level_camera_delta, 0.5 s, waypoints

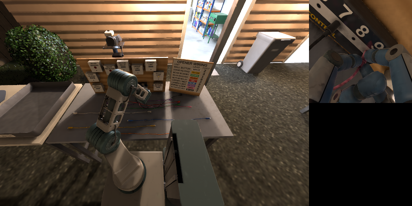R -101 632 731, -4 50 87, 100 0 5, 2, tips 0 -10 157, 22 0 158, 0 11 156, 24 0 99. Base. Head -90 48. Camera 726, 0 74 67, 100 0 0

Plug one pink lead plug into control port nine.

R500500500500500500516t500490499i500500500m500506500r500500500 B500500500 E501500
